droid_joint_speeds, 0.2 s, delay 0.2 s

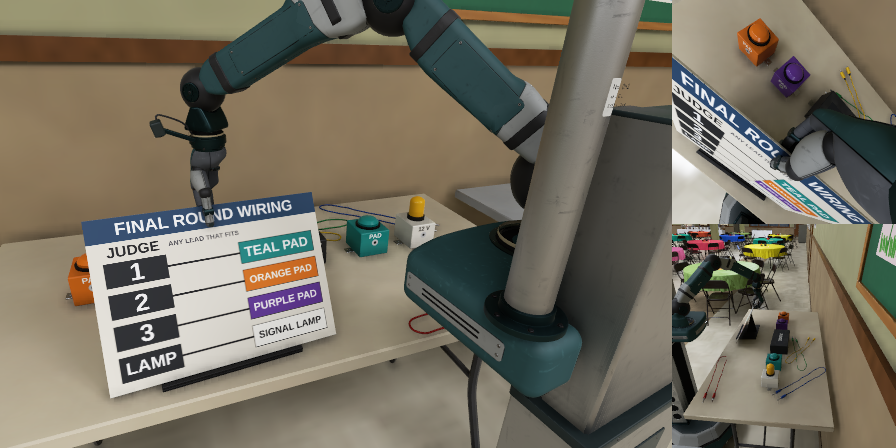R joints -43 42 79 60 47, 448 413 245, -60 4 -80, 79 -6 -61, 0, tips 17 40 124, 21 52 124, 6 53 125. Torso joints 674. Base. Camera -306 565 583, 79 -45 -41, -48 -88 4

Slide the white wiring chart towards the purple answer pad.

[-0.17, 0.24, -0.42, 0.19, 0.17, 1.00, 0.000, 0.000, 0.000, 0.000, 0.000, 0.000, 0.000, 0.000, 0.000, 0.000, 0.000, 0.000, 0.00]
